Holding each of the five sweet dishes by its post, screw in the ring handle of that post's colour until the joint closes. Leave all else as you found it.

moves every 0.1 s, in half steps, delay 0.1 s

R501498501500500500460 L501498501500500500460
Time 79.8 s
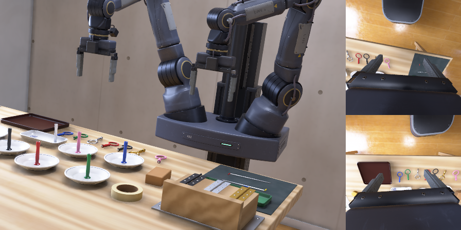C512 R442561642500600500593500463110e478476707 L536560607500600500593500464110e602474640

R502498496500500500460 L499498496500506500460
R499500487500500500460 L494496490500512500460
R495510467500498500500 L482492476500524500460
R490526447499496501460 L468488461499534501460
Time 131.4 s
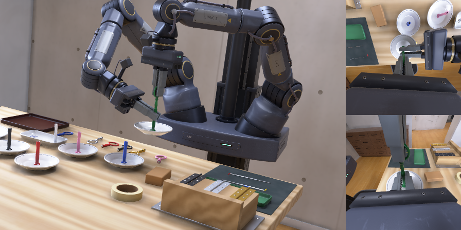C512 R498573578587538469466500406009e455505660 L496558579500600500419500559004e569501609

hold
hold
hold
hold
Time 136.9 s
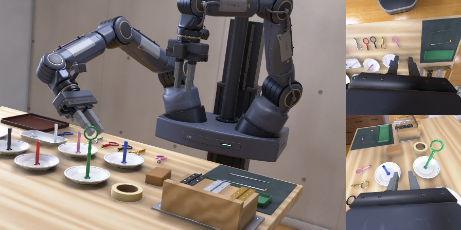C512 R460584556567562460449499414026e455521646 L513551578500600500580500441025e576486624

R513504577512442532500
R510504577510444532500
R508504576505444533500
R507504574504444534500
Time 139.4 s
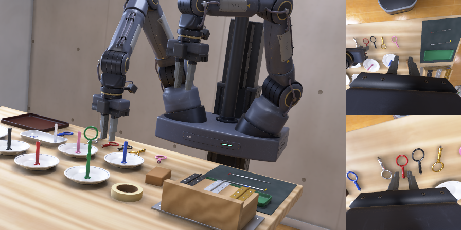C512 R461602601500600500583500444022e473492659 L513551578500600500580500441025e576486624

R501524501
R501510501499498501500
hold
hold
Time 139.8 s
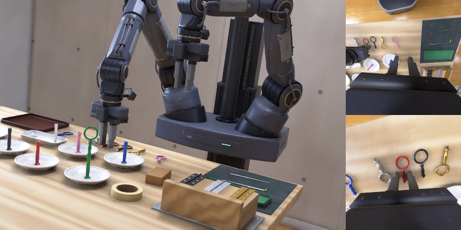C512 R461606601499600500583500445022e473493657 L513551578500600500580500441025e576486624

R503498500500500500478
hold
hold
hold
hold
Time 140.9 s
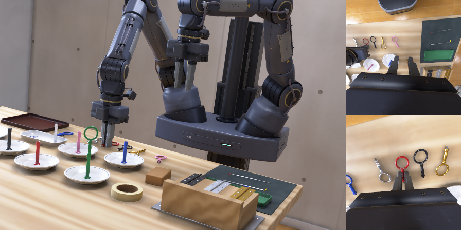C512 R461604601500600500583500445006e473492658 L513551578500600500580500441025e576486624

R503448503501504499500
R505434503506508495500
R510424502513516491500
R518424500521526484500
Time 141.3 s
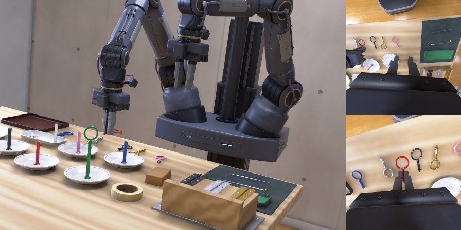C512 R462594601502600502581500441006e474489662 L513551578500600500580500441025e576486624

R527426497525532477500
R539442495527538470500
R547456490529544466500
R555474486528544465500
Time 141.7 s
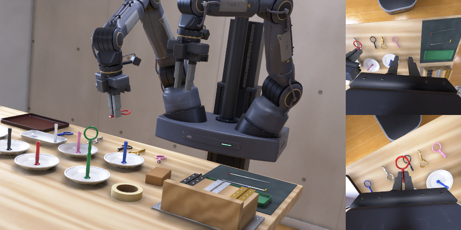C512 R469580600525595519561500421006e474491658 L513551578500600500580500441025e576486624

R562484482525546462500
R565492480519546459500
R565494477517546456500
R564492475514546455500
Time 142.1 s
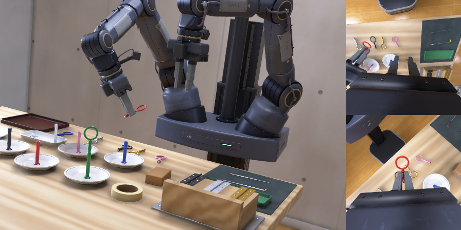C512 R482577596556580519533500405006e470498653 L513551578500600500580500441025e576486624

R564492475510546454500
R562490474505546455500
R561490469503546455500
R558490469498544456500
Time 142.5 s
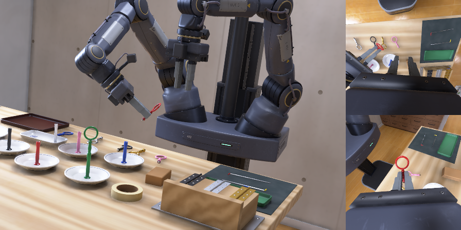C512 R493576591580560504505500400006e466500653 L513551578500600500580500441025e576486624

R557490468494546454500
R554488468490546456500
R553486469488546457500
R548484470485544460500
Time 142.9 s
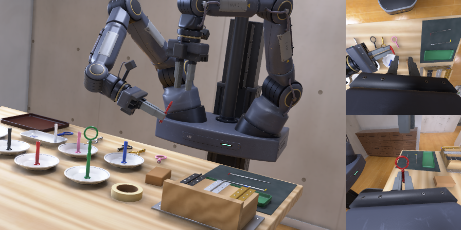C512 R505573583591527470469500405006e459503658 L513551578500600500580500441025e576486624

R543482473482544462500
R535480479482538468500
R525482486484530476500
R517486492490520485500
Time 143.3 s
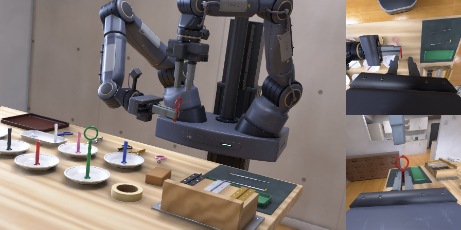C512 R512569578583501445445500417006e453508660 L513551578500600500580500441025e576486624

R512492495495512491500
hold
hold
R503498503499500501500
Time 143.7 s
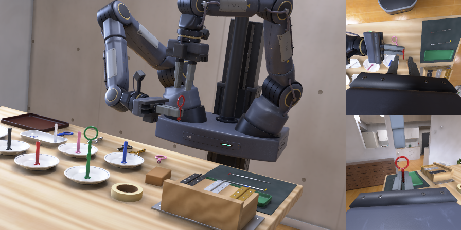C512 R514568577580497440440500420006e451510660 L513551578500600500580500441025e576486624

hold
R501498501
L501500501500500500495
L501508501
L503518503501500501500
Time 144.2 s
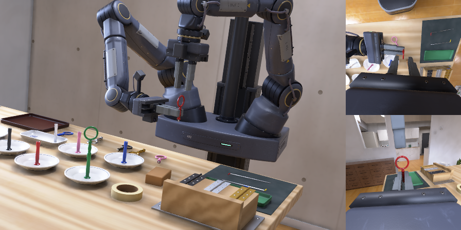C512 R513568577580497440440499420006e451510660 L513551578500600500580500441025e576486624

L503536503
L501548501
L501548501
L504536502
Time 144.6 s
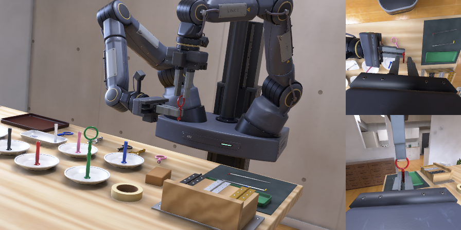C512 R513568577580497440440499420006e451510660 L513559578499600501580501441020e576487623

L504518502
hold
L501498501
L501498501500500500480
hold
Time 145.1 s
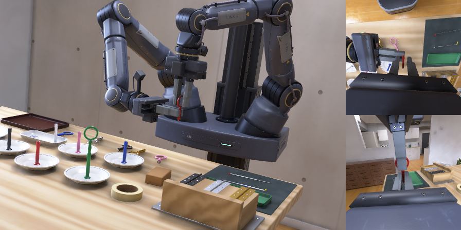C512 R514568577580497440440499420006e451510660 L513563578499600500580501441020e576487622

L501500501
hold
hold
hold
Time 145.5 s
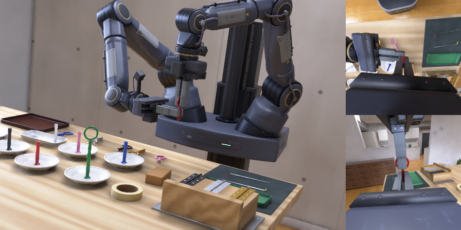C512 R513568577580497440440499420006e451510660 L513563578499600500580501441004e575487622

hold
hold
R503498500500500500520
hold
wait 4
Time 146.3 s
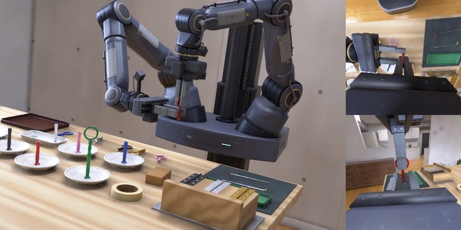C512 R514568577580497440440500420026e452510660 L513563578499600501580501441004e575487622

R497502505 L501490501
R488508513 L501476501
R478512520500500500508 L501460501
R472514522 L503446503
R469512514500502500500 L503452503500498500500
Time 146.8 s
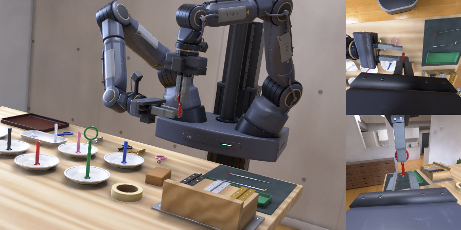C512 R511570579580497440440500420026e450510661 L513559578499600500580501441004e576487623

R466506498501506501500 L501472501500496500500
R454502482504514504500 L503490500500484500500
R435500469506520510500 L503498500500466500500
R414502461509524510500 L504498502500442500500
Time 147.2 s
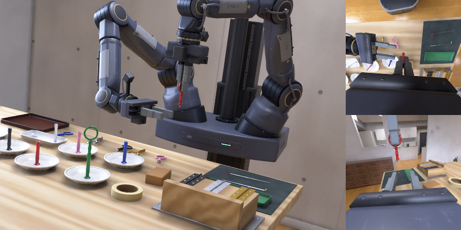C512 R503572579577498437437500423034e449510663 L513553578499600500583501445004e576486624

R401502455511528512500 L501498501500420500500
R391502450512532511500 L501498501499404501500
R387500448513534512500 L501500501499396501500
R388502450514532509500 L503500500500396500500
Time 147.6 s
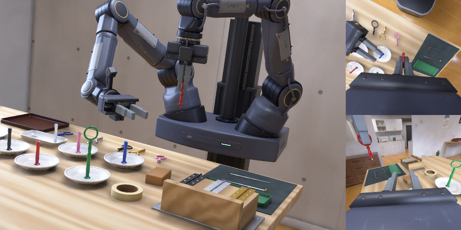C512 R483572570563509423423500436034e449507666 L513553578500600500600500494004e574485627

R387502451514534509500 L503498500500396500500
R385504450515534508500 L503498500500392500500
R388506453515534508500 L503498503501394501500
R387512451517532507500 L503498503501392501500
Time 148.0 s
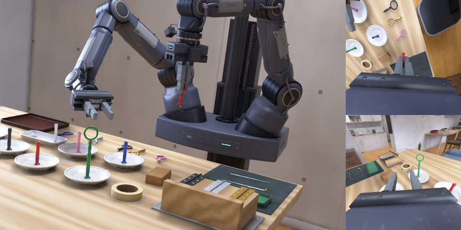C512 R459573559544521412410500455034e450507666 L513553578500600499578500563004e571485631

R389522454517532507500 L504498502500394500500
R396530456515530505500 L501498501500394500500
R413536465511524503500 L501500501500402500500
R431538471508518503500 L503498500500412500500
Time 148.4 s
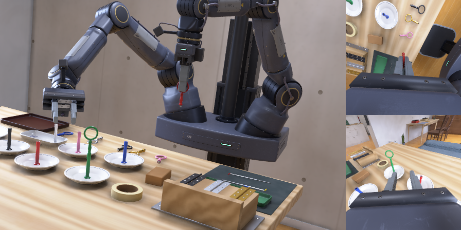C512 R436577549523533408403500476034e450511660 L513553578500600500513500599004e567485634

R453532480505512503500 L504498502500432500500
R474522489503508500500 L504498502499456501500
R490512498 L503500503499478501500
R500504500 L501498501500492500500
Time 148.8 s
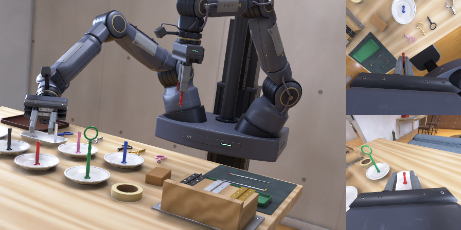C512 R424584544514537408401500485034e449518655 L513553578500600500462500592004e565485637

hold
hold
hold
R504504496501500501492
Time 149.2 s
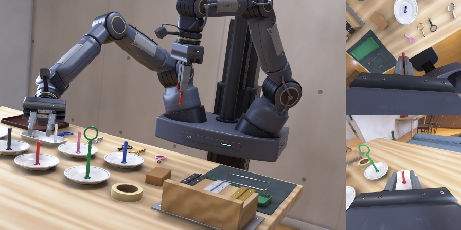C512 R424585544513537408401500486034e449518654 L513553578500600500460500592004e564485637

R506512489
R508524476
R509532468
R509534465
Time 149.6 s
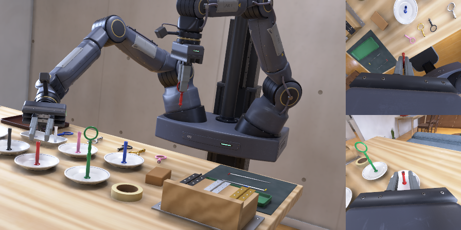C512 R425589541513538408401500485026e450521652 L513553578500600500460500592004e564485637

R507526472
R505514485
R503504495
hold
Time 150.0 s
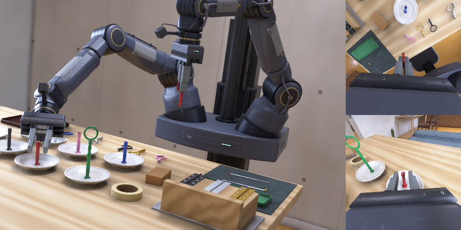C512 R426594536513538408401500485026e450528647 L512553578500600500460500592004e564485637

hold
R503498500500500500474
hold
hold
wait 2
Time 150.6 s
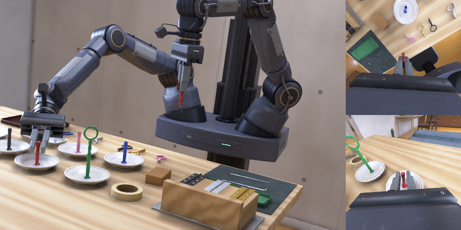C512 R426594536513538408401500486010e450528647 L513553578500600500460500592004e564485637

hold
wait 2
R504488502
R504476502
R510452505499498501500 L504498502
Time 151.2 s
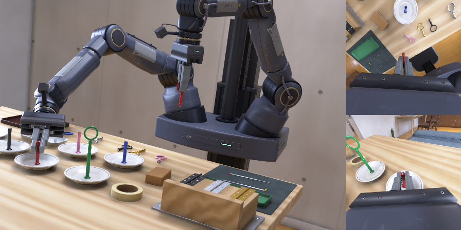C512 R426593536513538408401500486009e451528647 L512553578500600500460500592004e564485637

R518434511499496501500
R536422522500492500500
R555424531500488500500e523428525
R578438543500484500500
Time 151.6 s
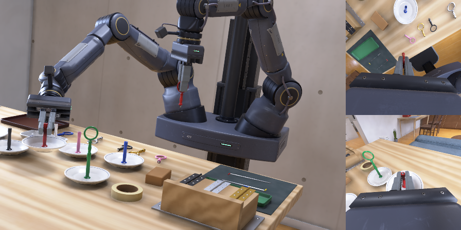C512 R433578539518537409402499481009e454515652 L513553578500600500460500592004e564485637

R595460552500480500500
R607480560500478500500
R607492560500476500500
R611498562500476500500
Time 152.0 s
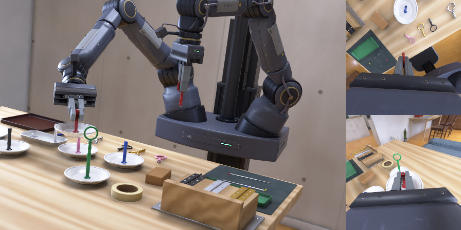C512 R452573551530537412406499467009e456503661 L513553578500600500460500592004e564485637

R613500563500476500500
R611500564500476500500 L499498501
R608498561500476500500 L494498503
R607500560500476500500 L481500503
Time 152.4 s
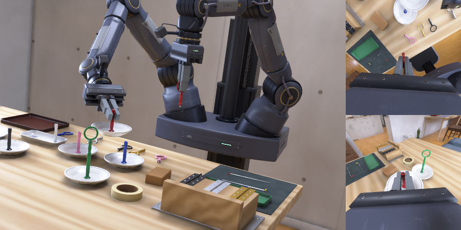C512 R472573562542538418411499454009e458498666 L512553578500600500460500592004e564485637

R606500558500478500500 L466500504
R593500553500480500500 L449500506
R575498545500482500500 L442500507
R553500533500488500500 L446502505
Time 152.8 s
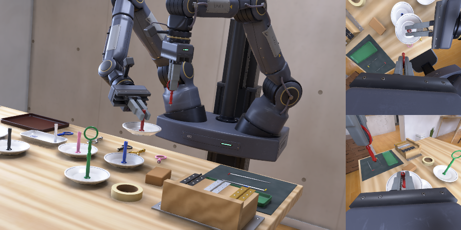C512 R493573574555538425420499441009e461493671 L502553579500600500460500592004e557490635

R534498520500492500500 L460504503
R519498510 L476504503
L489502502
hold
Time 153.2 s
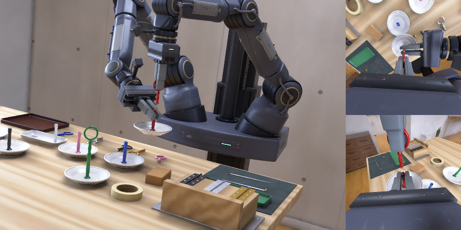C512 R497573577557538427422499438009e461492671 L496554579500600500460500592004e553494633

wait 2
L503500503
L503504506
L503508506
L503510503
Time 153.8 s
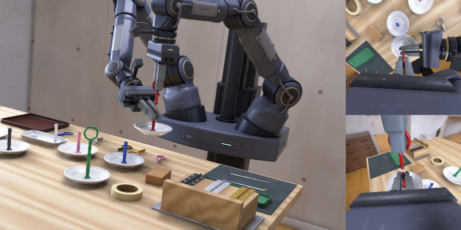C512 R497573577557538427422499438009e461492671 L496554579500600500460500592004e553494634

L503510500
L503508500
L504508502
L503508503
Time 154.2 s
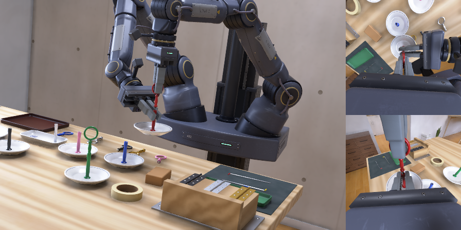C512 R497573577557538427422499438009e461492671 L496556579500600500460500592004e552494634

L501508501
L503508500
L503506500
L504496502
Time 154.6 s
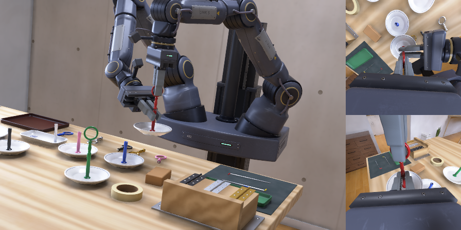C512 R497574577557538427422499438009e461492671 L495558580500600500460500592004e552494634

hold
hold
R501500501 L501500501
hold
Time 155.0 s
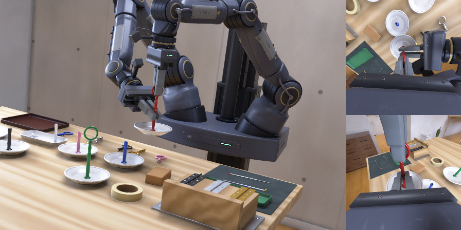C512 R497573577557538427422499438009e461492671 L496558580500600500460500592004e552494634

hold
hold
L504500502501506501500
L504500502500546500500
L504500502500590500500
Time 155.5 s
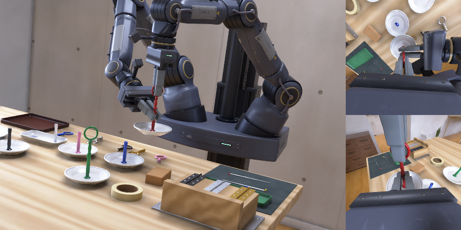C512 R497574577557538427422499438009e461492671 L496558580500600500464500593004e553494633

L503500500500612500500
L503500500500616500500
L503500500500618500500
L504500502500618500500
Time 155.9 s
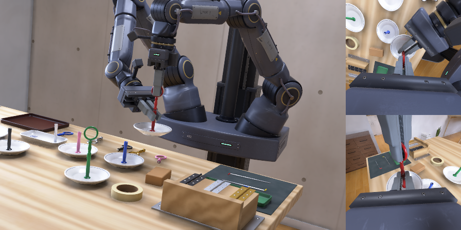C512 R497574577557538427422499438009e461492671 L496558579500600500541500591004e556494630

L503500503500616500500
L503500503500616500500
L503500503501616499500
L504500502501616499500
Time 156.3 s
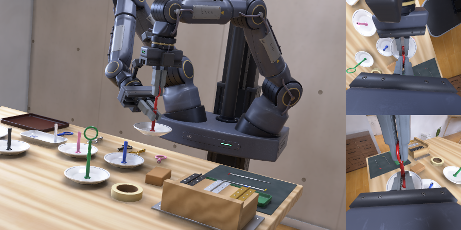C512 R497574577557538427422499438009e461492671 L495558580500600499595501531004e559493626

L504500502501618499500
L504500502501616499500
L503500503501616499500
L503500503500618500500
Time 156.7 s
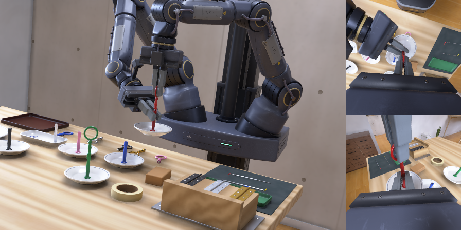C512 R497574577557538427422500438009e461492671 L496558579500600500592500460004e561494623

L504500502500618500500
L504500502500616497500
L504500502500618497500
L504500502499618499500
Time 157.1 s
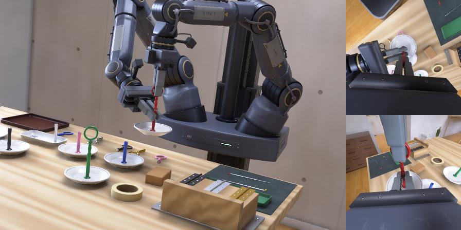C512 R498574577558538427422499438009e461492671 L495558579500600500521500402004e564495619

L504500502500616500500
L504500502499618499500
L504500502499618499500
L504500502499620499500
